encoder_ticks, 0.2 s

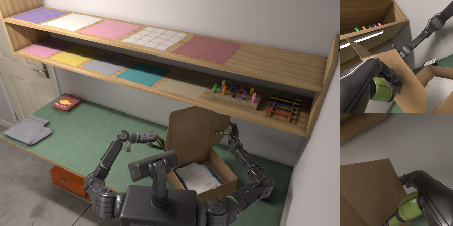R joints 78 49 -83 72 5 -19 147, 751 -291 273, 70 62 -35, 70 -68 22, 96, tips 15 -12 123, 21 106 124, 4 106 126, -12 107 121, -28 104 102. L joints 51 32 -27 93 107 -67 -44, 509 62 290, 11 -64 -76, -13 75 -65, 0, tips 14 -42 123, 22 -51 125, 4 -51 125, -13 -51 122, -28 -53 110. Torso joints 439. Base. Camera -681 -119 1384, 81 9 -58, 11 -99 0
2934,2601,1104,2872,2109,1834,3716,96,15,-12,123,21,106,124,4,106,126,-12,107,121,-28,104,102,2623,2411,1741,3108,3262,1288,1552,0,14,-42,123,22,-51,125,4,-51,125,-13,-51,122,-28,-53,110,439,0,0,2048

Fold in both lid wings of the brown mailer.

2933,2601,1105,2873,2108,1832,3716,96,15,-13,124,21,106,124,4,107,126,-12,107,122,-28,105,103,2622,2413,1742,3110,3263,1287,1552,0,14,-45,123,21,-49,124,4,-51,125,-13,-52,122,-28,-54,110,439,0,0,2048
